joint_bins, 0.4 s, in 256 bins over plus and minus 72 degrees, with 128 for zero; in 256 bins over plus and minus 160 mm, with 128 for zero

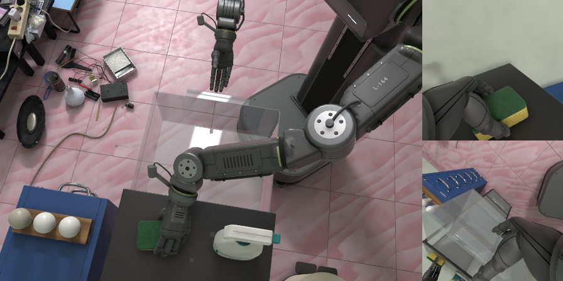R joints -6 50 -38 121 -146 21 -2, 406 -98 854, 65 75 13, 8 10 -99, 81, tips 13 -10 103, 18 85 105, 4 89 105, -11 90 102, -23 85 87. L joints 77 15 -101 44 -149 61 -58, 757 219 905, 46 -2 -89, -49 -84 -23, 65, tips 13 -1 104, 18 -79 106, 3 -78 105, -10 -77 102, -24 -78 90. Torso joints 746. Camera 723 362 1804, -20 -29 -93, -85 53 2

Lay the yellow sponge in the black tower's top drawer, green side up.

117 134 137 133 133 125 124 255 128 128 128 128 128 128 128 128 128 128 128 128 128 128 128 131 131 129 133 129 131 127 119 128 115 128 128 137 128 128 134 128 128 134 128 128 132 128 128
